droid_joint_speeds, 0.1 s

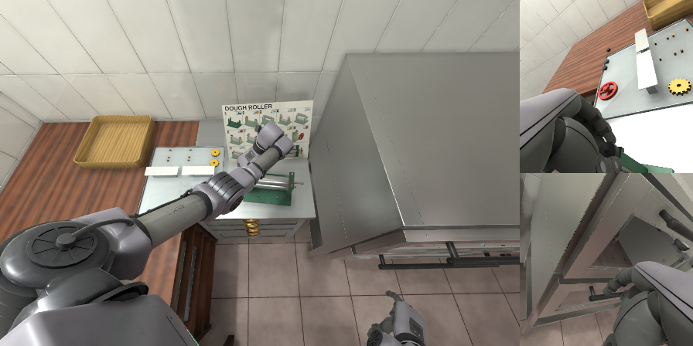R joints -15 6 125 4 -74 4, 390 -290 218, 0 0 -100, 100 0 0, 62, tips 15 -6 124, 25 99 125, 5 44 74, -11 40 66, -27 37 59. L joints 41 5 36 -10 -111 158, 482 379 144, 0 0 -100, 96 -29 0, 16, tips 16 -30 124, 22 -60 125, 5 -61 125, -11 -40 61, -27 -37 55. Torso joints 746. Base. Head 43 63. Camera 206 43 939, 33 31 -89, 68 -73 0

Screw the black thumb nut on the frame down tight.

[0.00, -0.01, 0.00, -0.01, 0.00, -0.01, 0.35, 0.000, 0.000, 0.000, 0.000, 0.000, 0.000, 0.000, 0.000, 0.000, 0.000, 0.000, 0.000, 0.000, 0.000, 0.000, -0.66, -0.19, 1.02, -1.03, 0.21, -1.73, 0.99, 0.000, 0.000, 0.000, 0.000, 0.000, 0.000, 0.000, 0.000, 0.000, 0.000, 0.000, 0.000, 0.000, 0.000, 0.000, 0.001, 0.000, 0.000, 0.00, 0.00, 0.00]
